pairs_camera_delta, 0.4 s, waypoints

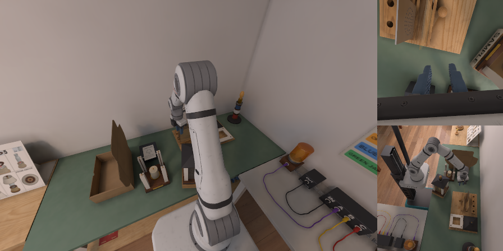R -60 36 844, 5 71 70, 65 51 -56, 30. Base. Camera 799, 0 -74 -67

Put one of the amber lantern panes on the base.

position x=+40 y=-35 z=+69 rotation rx=-2.0 ry=+10.8 rz=+13.9 | base forward=+0 left=+0 turn_left=+0.0
